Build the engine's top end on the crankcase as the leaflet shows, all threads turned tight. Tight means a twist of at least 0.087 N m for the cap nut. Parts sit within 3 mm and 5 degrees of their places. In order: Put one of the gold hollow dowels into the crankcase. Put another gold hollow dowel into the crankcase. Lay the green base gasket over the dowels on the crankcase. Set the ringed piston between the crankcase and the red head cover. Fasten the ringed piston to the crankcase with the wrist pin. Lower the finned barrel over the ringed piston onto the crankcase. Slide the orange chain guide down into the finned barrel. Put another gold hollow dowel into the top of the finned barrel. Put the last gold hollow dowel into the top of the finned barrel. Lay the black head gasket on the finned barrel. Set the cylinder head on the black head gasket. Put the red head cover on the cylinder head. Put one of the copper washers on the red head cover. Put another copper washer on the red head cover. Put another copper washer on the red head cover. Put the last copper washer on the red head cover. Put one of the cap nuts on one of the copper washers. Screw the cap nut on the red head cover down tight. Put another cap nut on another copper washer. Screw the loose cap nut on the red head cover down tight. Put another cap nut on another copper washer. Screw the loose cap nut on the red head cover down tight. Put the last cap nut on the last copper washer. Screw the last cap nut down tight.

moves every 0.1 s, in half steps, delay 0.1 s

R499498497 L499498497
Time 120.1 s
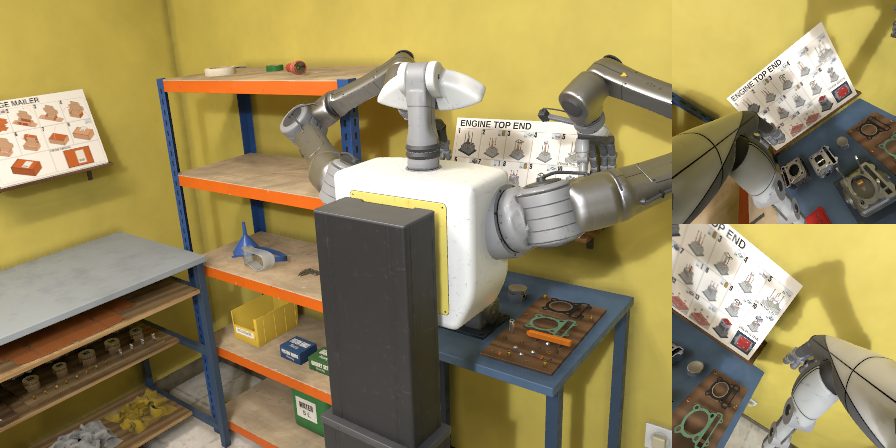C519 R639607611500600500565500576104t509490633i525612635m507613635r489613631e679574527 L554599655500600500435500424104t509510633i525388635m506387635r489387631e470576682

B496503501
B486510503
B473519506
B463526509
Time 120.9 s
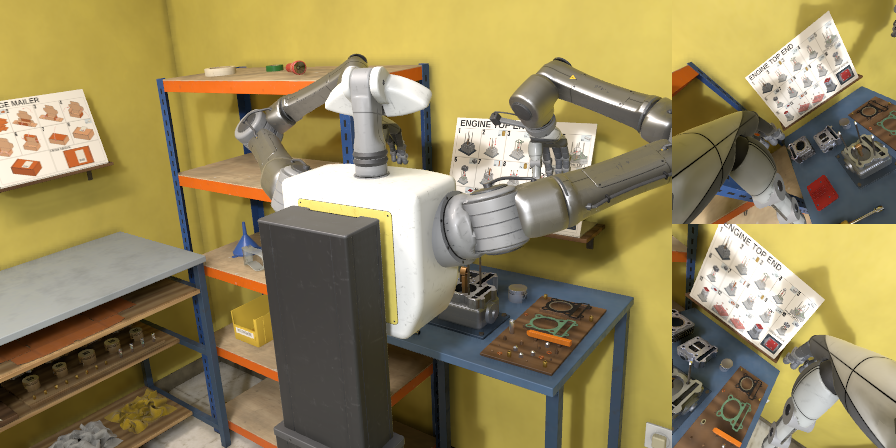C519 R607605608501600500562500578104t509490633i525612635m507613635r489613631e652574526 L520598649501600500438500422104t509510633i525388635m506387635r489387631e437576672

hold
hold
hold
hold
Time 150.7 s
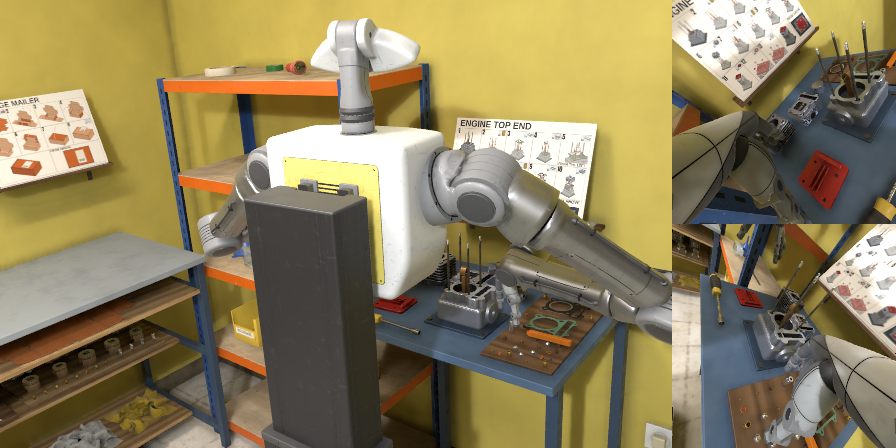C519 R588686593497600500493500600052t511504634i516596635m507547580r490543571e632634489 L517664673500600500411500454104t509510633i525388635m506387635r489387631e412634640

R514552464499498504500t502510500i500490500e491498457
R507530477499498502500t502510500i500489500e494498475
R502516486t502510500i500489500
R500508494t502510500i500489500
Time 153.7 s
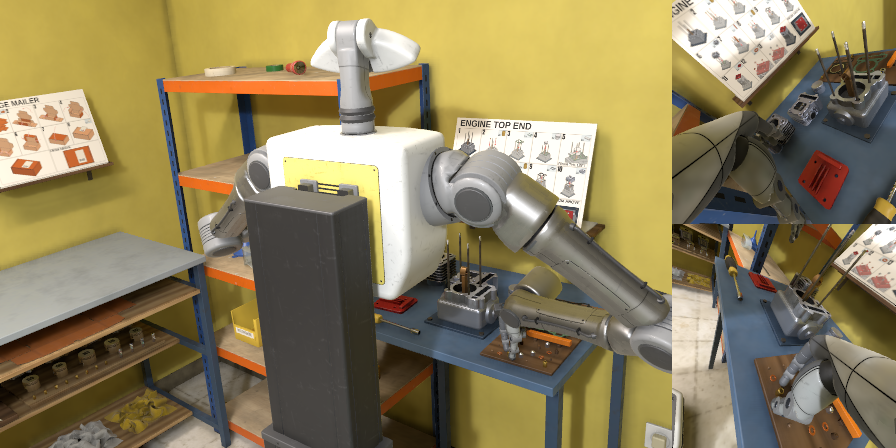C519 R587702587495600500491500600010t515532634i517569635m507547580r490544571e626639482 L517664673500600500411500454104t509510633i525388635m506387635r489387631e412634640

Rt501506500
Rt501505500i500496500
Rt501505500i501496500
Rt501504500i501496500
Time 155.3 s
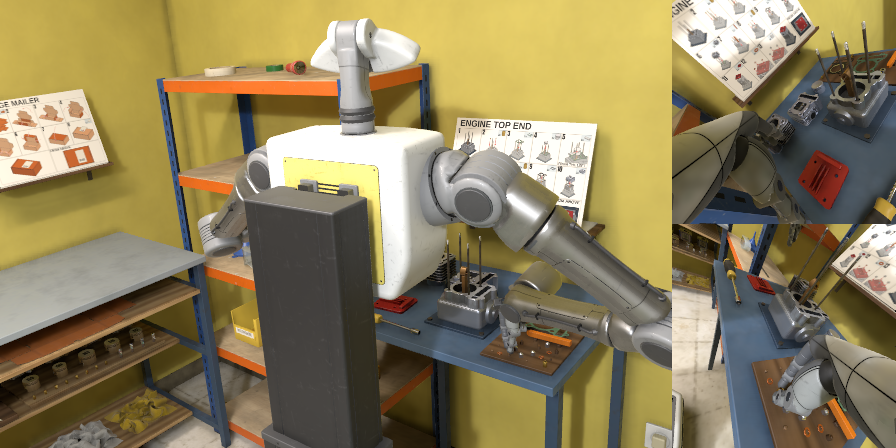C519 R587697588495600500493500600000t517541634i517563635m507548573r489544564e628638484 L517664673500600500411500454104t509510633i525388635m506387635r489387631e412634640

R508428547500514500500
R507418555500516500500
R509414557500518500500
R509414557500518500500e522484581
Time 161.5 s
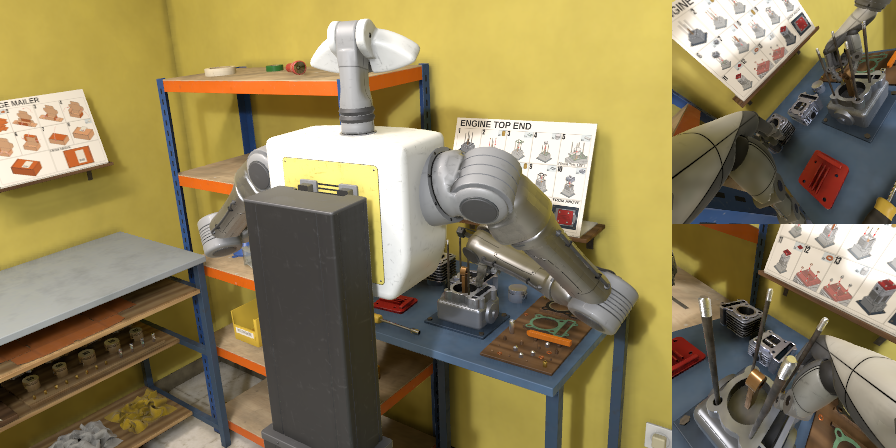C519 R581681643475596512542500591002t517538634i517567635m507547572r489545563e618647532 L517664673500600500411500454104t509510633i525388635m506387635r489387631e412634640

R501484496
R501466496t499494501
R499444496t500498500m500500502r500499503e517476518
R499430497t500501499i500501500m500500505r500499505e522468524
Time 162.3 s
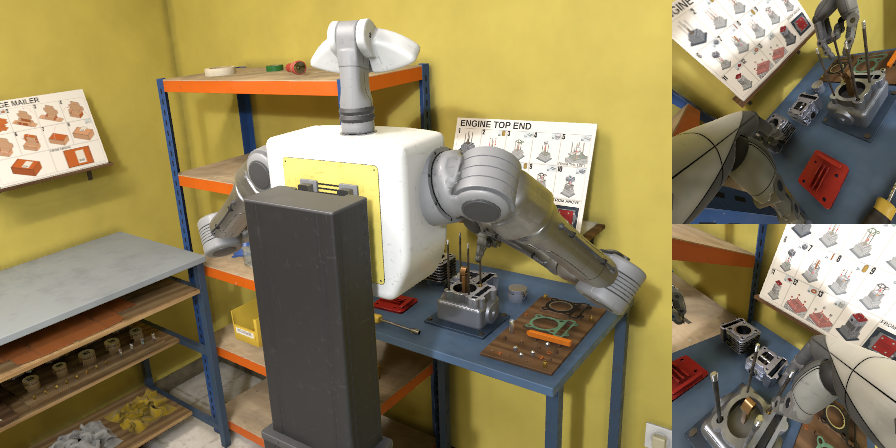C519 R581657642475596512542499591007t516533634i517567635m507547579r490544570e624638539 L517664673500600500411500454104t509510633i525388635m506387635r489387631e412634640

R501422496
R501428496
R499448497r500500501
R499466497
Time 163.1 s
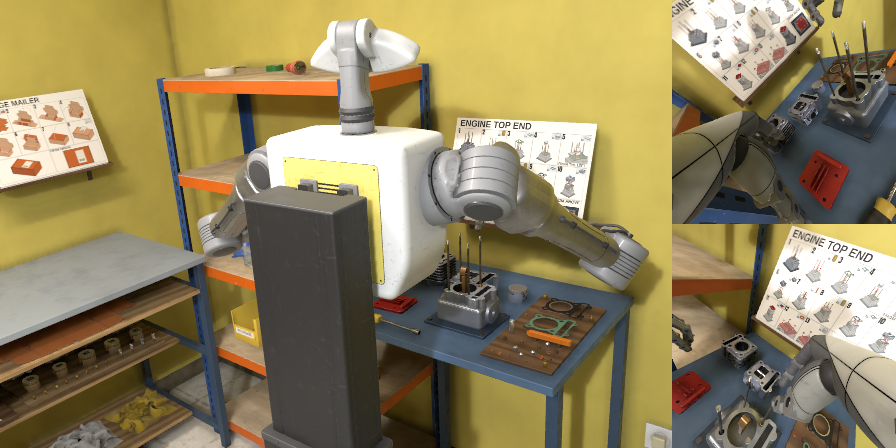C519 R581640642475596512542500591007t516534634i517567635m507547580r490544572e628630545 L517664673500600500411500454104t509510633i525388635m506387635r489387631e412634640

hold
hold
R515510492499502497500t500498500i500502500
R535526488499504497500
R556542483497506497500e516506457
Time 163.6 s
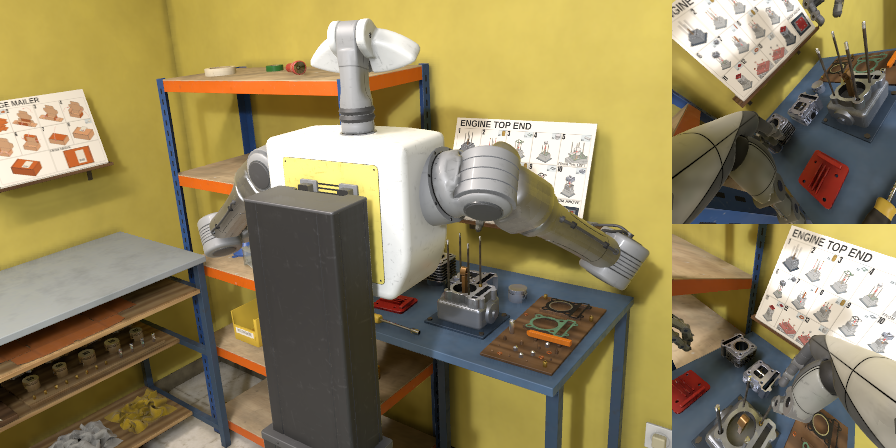C519 R584642642476596511543500590008t516533634i517568635m507547580r490544572e629631542 L517664674500600500411500454104t509510633i525388635m506387635r489387631e412634640

R573552475497508495500i499501500e519504447
R580560474498508493500
R582562474496508492500
R580562474496510492500
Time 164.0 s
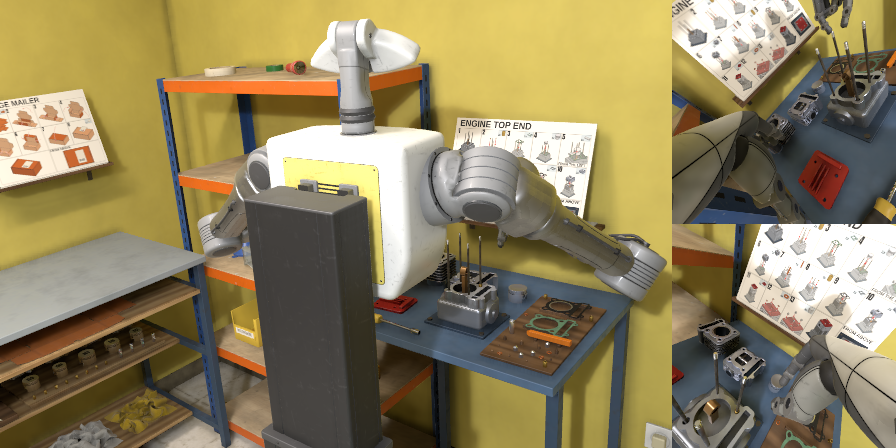C519 R600655637481598510548500588010t515532634i516569635m507547580r490544572e632633530 L517664673500600500411500454104t509510633i525388635m506387635r489387631e412634640

R580562474496510492500
R581562476496510492500
R581562476496510492500
R582562474498508493500
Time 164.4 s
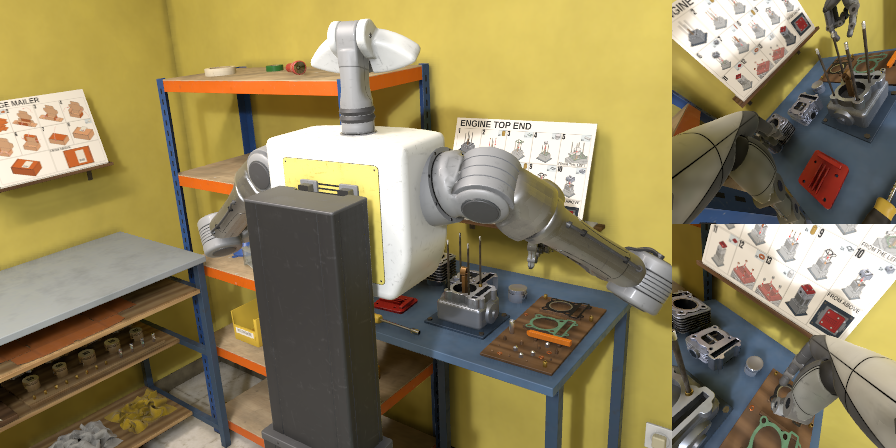C519 R618669632486599508554501584010t515532634i516569635m507547580r490544572e633635520 L517664673500600500411500454104t509510633i525388635m506387635r489387631e412634640

R582562474498508493500e504500468
R582562474496510492500
R582562474496510492500
R577558477498508493500
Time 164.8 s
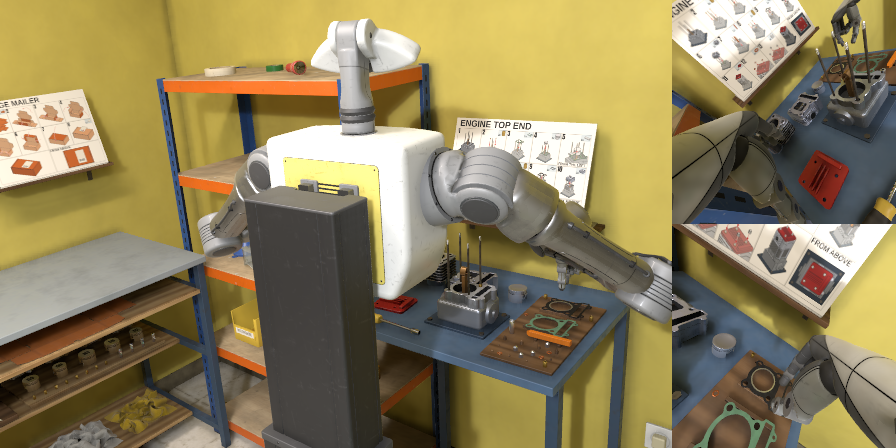C519 R635681628491599505559501581010t515532634i516569635m507547580r490544572e634635515 L517663673500600500411500454104t509510633i525388635m506387635r489387631e412634640

R570552479498508493500
R552540483497506495500
R531524489499504496500
R515510494
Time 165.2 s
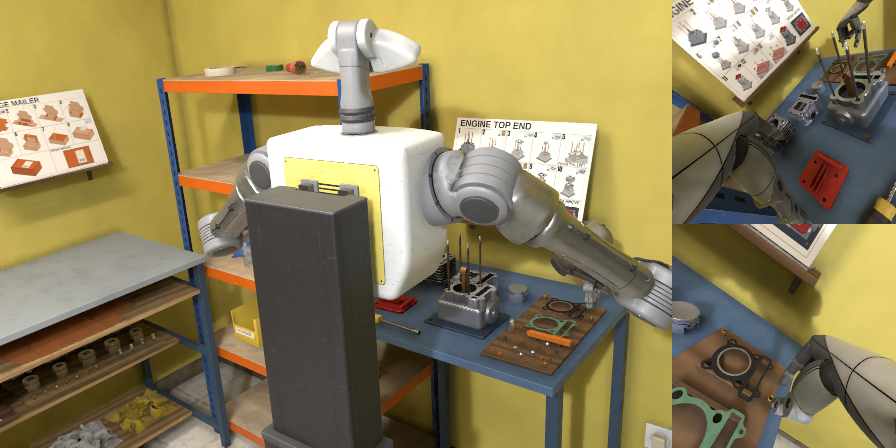C519 R651694623495600503564501577010t515532634i516569635m507547580r490544572e633636512 L517664673500600500411500454104t509510633i525388635m506387635r489387631e412634640

R507504498501502498500
hold
hold
R499498497
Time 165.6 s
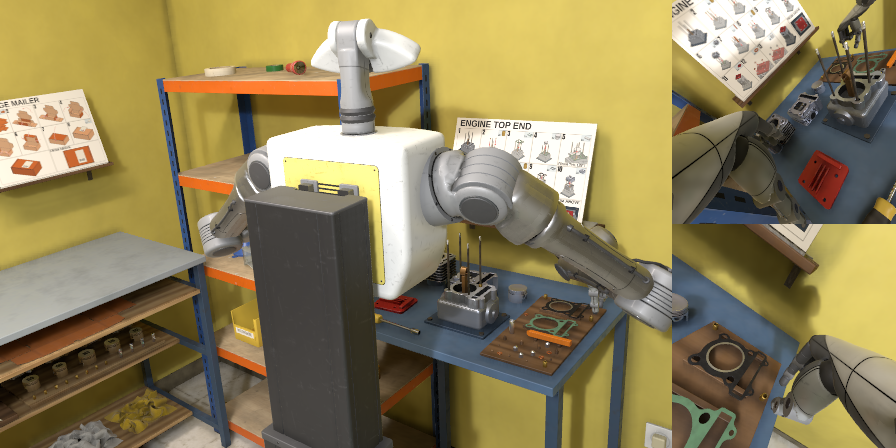C519 R652695623496600503564500577010t515532634i516569635m507547580r490544572e632637512 L517664673500600500411500454104t509510633i525388635m506387635r489387631e412634640

hold
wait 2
R489512501
R480524502
R483524501
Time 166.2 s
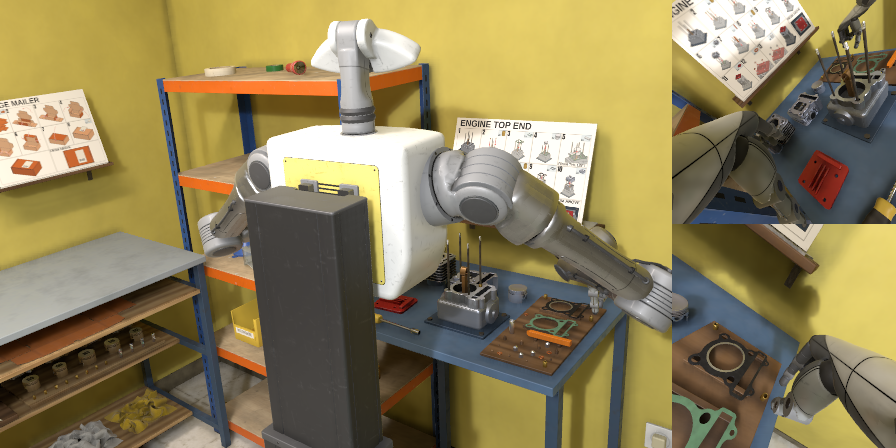C519 R651697623496600503564500576010t515532634i516569635m507547580r490544572e631639513 L517664673500600500411500454104t509510633i525388635m506387635r489387631e412634640

R490518499
R494516500
R496514499
R499508497
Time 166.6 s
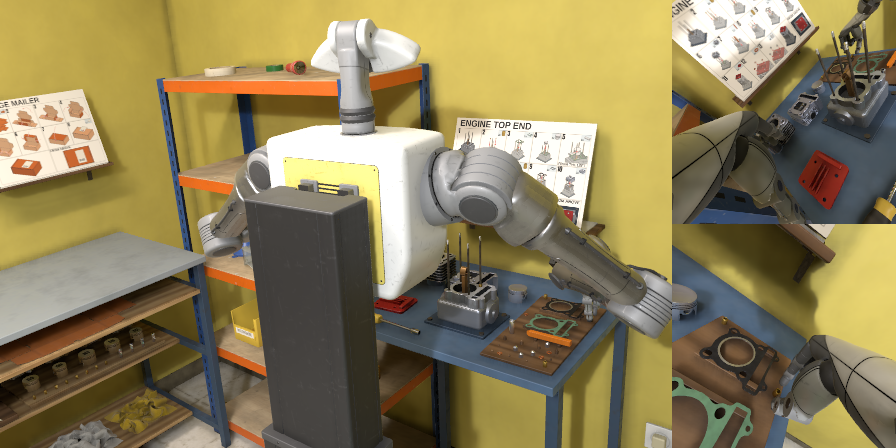C519 R649701624496600503564500576010t515532634i516569635m507547580r490544572e629641513 L517664673500600500411500454104t509510633i525388635m506387635r489387631e412634640

hold
hold
Rt500502500i500499500
Rt501506500i501496500
hold
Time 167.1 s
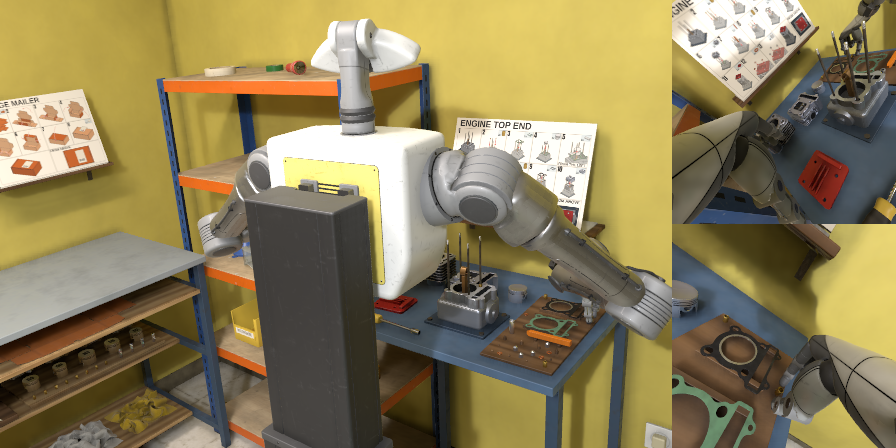C519 R649702623496600503564500576007t516534634i517568635m507547580r490544572e629641513 L517664673500600500411500454104t509510633i525388635m506387635r489387631e412634640

Rt501505500i501496500
Rt501505500i500496500
Rt501504500i500496500
Rt501505500i500496500
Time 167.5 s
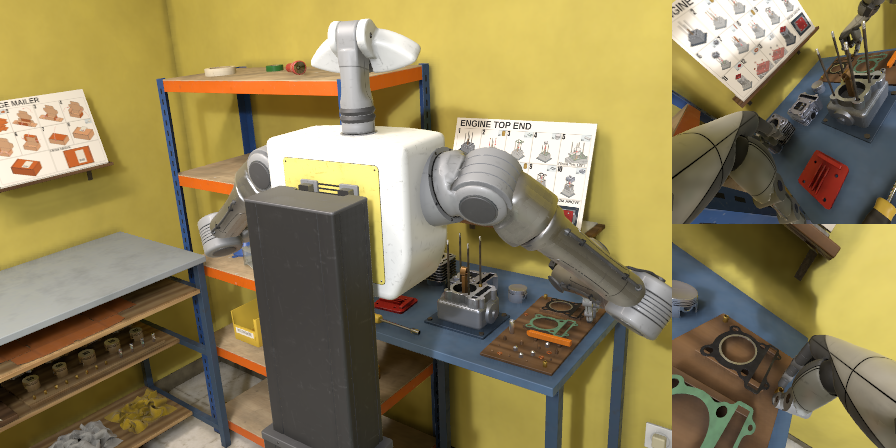C519 R649702623497600503564500576000t517540635i517563636m507547580r490544572e629641513 L517664673500600500411500454104t509510633i525388635m506387635r489387631e412634640

Rt500503499i500497499r500500499
Rt500505498i501494498m500500497r500500497
Rt500505498
Rt501507498i501493498m500500496r500500497
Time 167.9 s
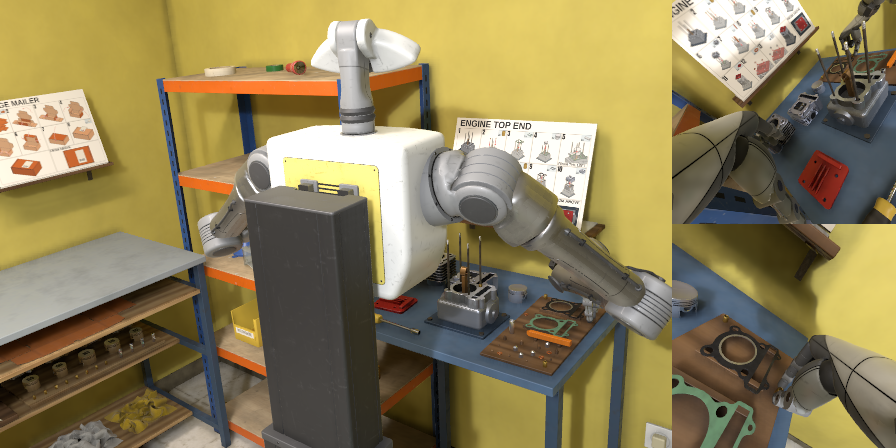C519 R649702623497600503564500576000t517540634i517562635m507547578r490544570e629641513 L517664673500600500411500454104t509510633i525388635m506387635r489387631e412634640

Rt501507498m500500497r500500497
Rt501507498m500500497r500500497
R498496499t500507498m500500497r500500497
R498484499e510488503
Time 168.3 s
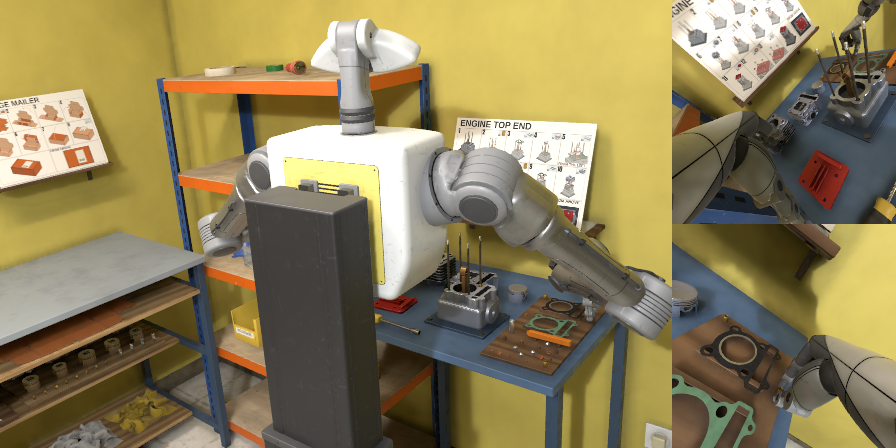C519 R649702623497600503564500576000t517540634i517562635m507548574r490544566e629641513 L517664673500600500411500454104t509510633i525388635m506387635r489387631e412634640

R496470499500498500500t500507498m500500498r500501498
R483458501500494500500
R467448504500490500500
R451434507500486500500
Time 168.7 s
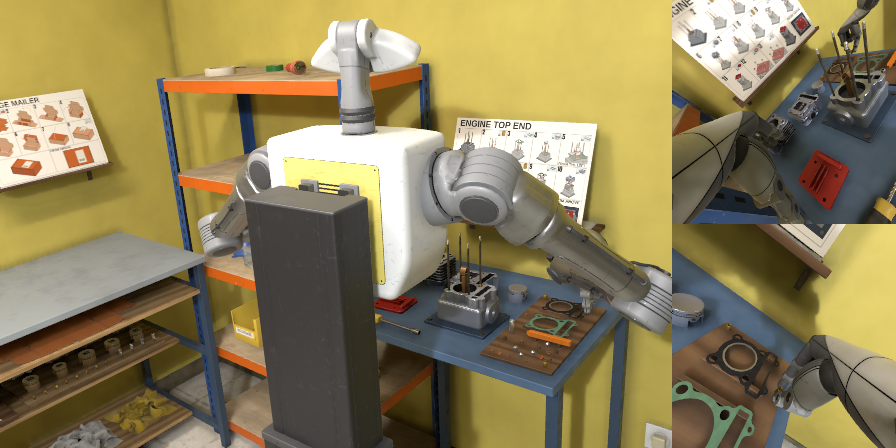C519 R646695624497600503562499578000t517540634i517562635m507548572r490545564e631638513 L517664673500600500411500454104t509510633i525388635m506387635r489387631e412634640

R440422510499482502500
R433416512499480502500
R431414511499478502500e525462521
R433414512499478502500
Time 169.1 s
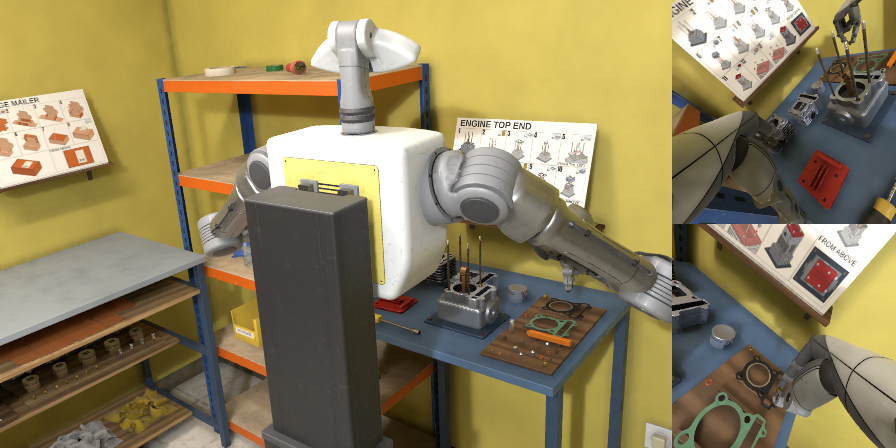C519 R631676627496600503549499587000t517540634i517562635m507548572r490545564e636631515 L517664673500600500411500454104t509510633i525388635m506387635r489387631e412634640

R433414512499478502500
R433414512497478501500
R431414511497478501500
R429418512499478502500
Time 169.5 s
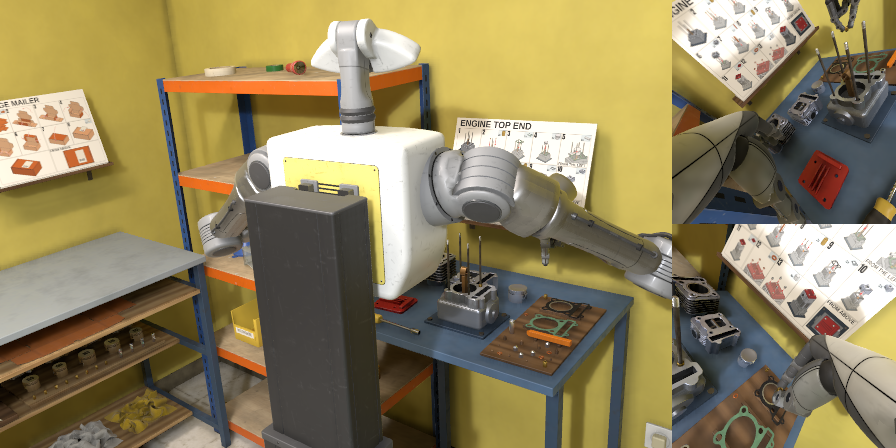C519 R617658630496600502534500594000t517540634i517562635m507548572r490545564e640624522 L517664673500600500411500454104t509510633i525388635m506387635r489387631e412634640

R427426512500480500500t500507498
R420440514500480500500t500507498
R413454516499478502500t500507498
R406468516499478502500t500507498e486490561
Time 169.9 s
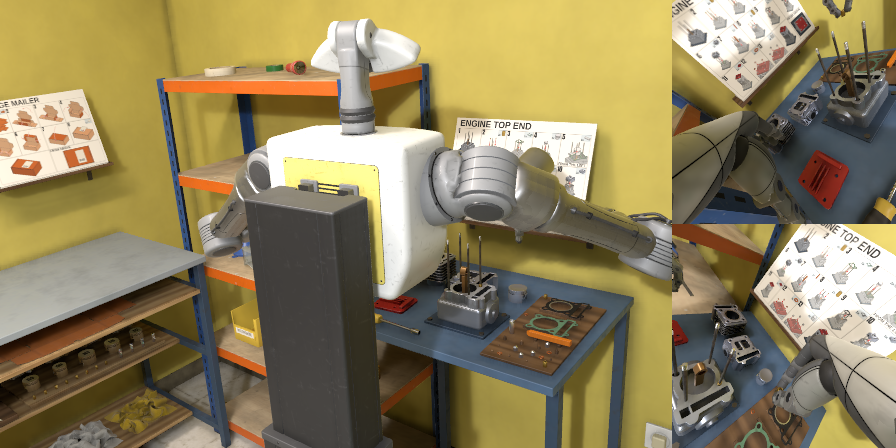C519 R599645633496600501519500598000t517540634i517562635m507548572r490545564e639620533 L517664673500600500411500454104t509510633i525388635m506387635r489387631e412634640

R402480516499480502500t500507498e481494563
R398490517499480502500t500507498
R396496517500478500500t500507498
R398498515500480500500t500507498
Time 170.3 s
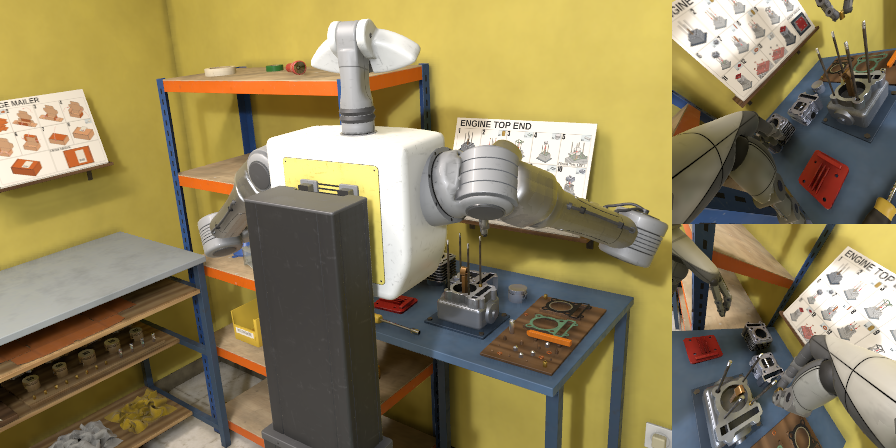C519 R577642637495600500503500600000t517540634i517562635m507548572r490545564e634620548 L517664673500600500411500454104t509510633i525388635m506387635r489387631e412634640

R407498514500482500500t500507498
R434500510501486503500t500507498
R460498506501492503500t500507498
R479498500t500507498
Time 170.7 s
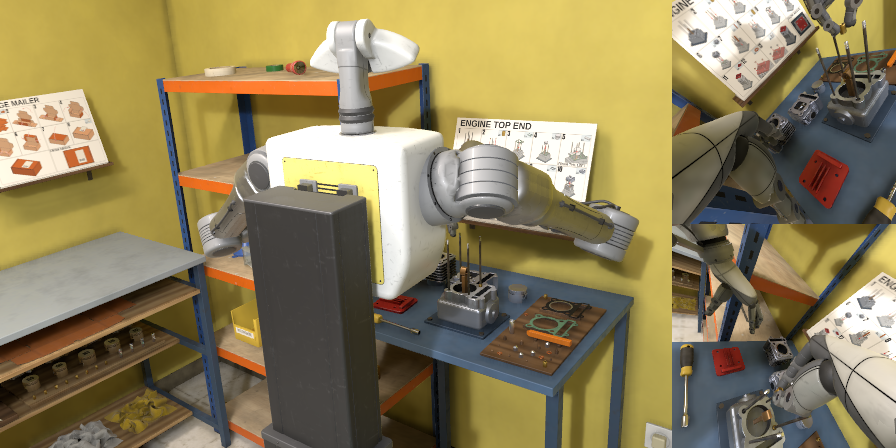C519 R561642641495600499493500600000t517540634i517562635m507548572r490545564e627621557 L517664674500600500411500453104t509510633i525388635m506387635r489387631e412634640

R490498497502498501500t499507498
Rt499507498
R499498497t499507498
Rt499507498
Rt499507498
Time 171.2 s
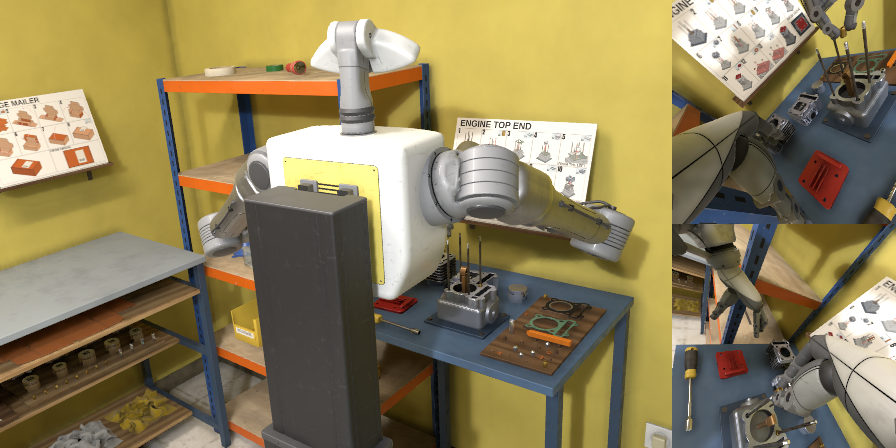C519 R560642641495600500492499600000t517540634i517562635m507548572r490545564e627621558 L517664673500600500411500454104t509510633i525388635m506387635r489387631e412634640

Rt499507498
Rt499507498
Rt499507498
Rt499507498
R499502496t499507498
R499506496t499507498
R501508498t499507498
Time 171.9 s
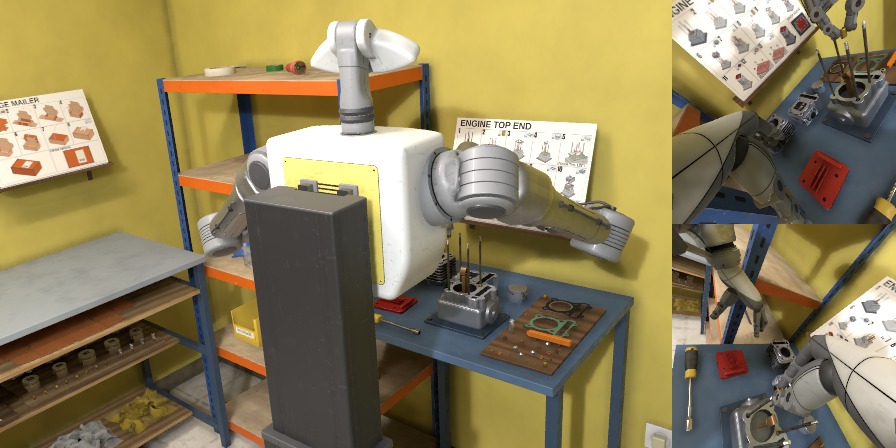C519 R560643641495600500492499600000t517540634i517562635m507548572r490545564e626622558 L517664673500600500411500454104t509510633i525388635m506387635r489387631e412634640

R501508498t499507498
R499508496t499507498
R499506496t499507498
R501504498t499507498
